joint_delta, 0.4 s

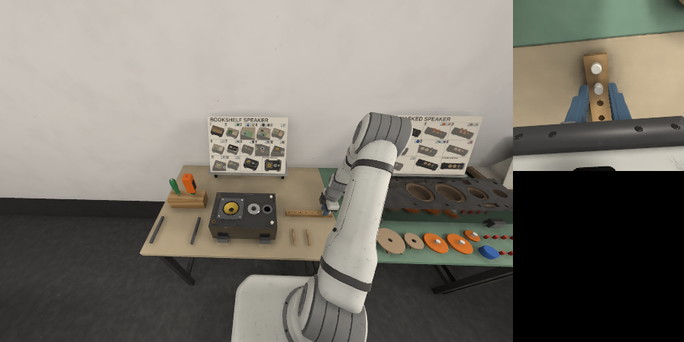R joints 22 47 112 0 21 -112, 514 -185 40, 0 0 -100, -100 0 0, 26. Torso joints 541. Base. Head 2 44. Camera 6 153 816, 71 3 -70, 4 -100 0

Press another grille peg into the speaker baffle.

R500509496500495500474 B500500500
